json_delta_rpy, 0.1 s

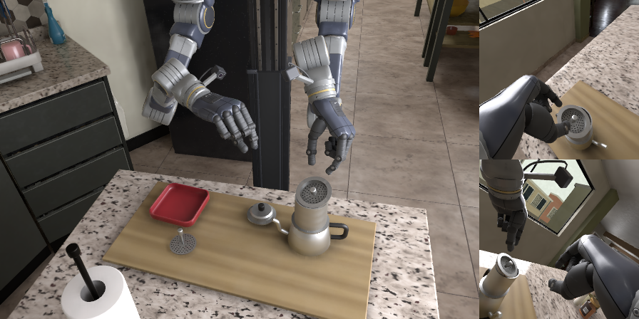R 617 9 285, 38 49 -78, 48 62 62, 11, tips 15 28 125, 15 64 126, 6 44 74, -10 40 66, -21 39 60. L 609 163 232, 33 -26 -91, -60 -80 2, 16, tips 15 -25 124, 15 -69 125, 6 -44 74, -10 -40 66, -22 -39 59. Base. Camera 1300 111 795, -77 -14 -62, -13 99 -6

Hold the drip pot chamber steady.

{"right": {"position": {"x": -0.2, "y": -0.9, "z": -0.2}}}
